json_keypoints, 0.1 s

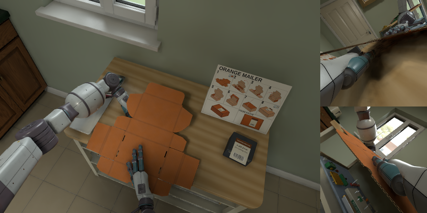R 545 -25 756, 72 8 -69, 57 49 66, 35, tips 72 128 91, 37 177 119, 6 190 126. L 784 124 775, -10 -35 -93, 26 90 -36, 35, tips 72 -128 92, 37 -177 119, 6 -190 126. Base. Camera 224 -156 1823, 55 15 -82, 34 -94 6
{"right": {"points": [458.4, -34.8, 838.4, 529.0, -37.9, 737.6, 560.4, -11.3, 773.8], "thumb": [72.0, 128.4, 91.3], "index": [37.4, 177.5, 119.3], "middle": [6.3, 189.7, 126.0]}, "left": {"points": [796.4, 166.1, 887.2, 791.4, 149.1, 765.3, 777.2, 99.4, 785.4], "thumb": [72.4, -127.7, 91.9], "index": [37.2, -177.5, 119.3], "middle": [6.3, -189.6, 126.1]}, "base": [0.0, 0.0, 0.000]}

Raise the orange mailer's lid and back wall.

{"right": {"points": [462.4, -34.1, 832.8, 530.7, -41.7, 730.3, 564.7, -13.1, 767.1], "thumb": [73.7, 124.9, 95.9], "index": [38.2, 176.2, 120.8]}, "left": {"points": [798.4, 135.3, 887.1, 793.4, 118.1, 765.3, 779.2, 68.4, 785.5]}, "base": [0.0, -0.1, 0.000]}
